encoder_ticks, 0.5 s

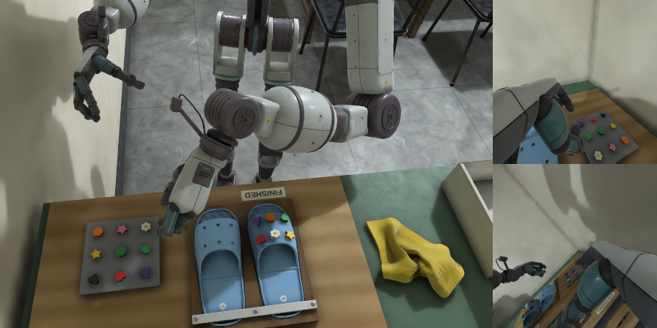R joints -37 13 31 134 107 -33 0, 333 -326 160, 54 81 -25, 84 -53 9, 119, tips 21 -14 152, 30 130 154, 6 130 155. L joints 45 17 -48 114 10 -74 73, 653 -133 176, 16 -52 -84, -99 -11 -12, 21, tips 24 -28 135, 25 -84 135, 8 -55 93. Torso joints 539. Base. Camera 979 40 875, -56 -2 -83, -10 99 4
1623,2193,2405,3568,3260,1677,2044,119,21,-14,152,30,130,154,6,130,155,2558,2243,1503,3350,2165,1209,2883,21,24,-28,135,25,-84,135,8,-55,93,539,0,0,2048

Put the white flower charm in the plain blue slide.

1623,2193,2406,3567,3260,1677,2044,119,21,-14,152,30,130,154,6,130,155,2661,2193,1398,3306,2200,1064,2756,3,25,-38,131,27,-77,132,8,-54,91,539,0,0,2048
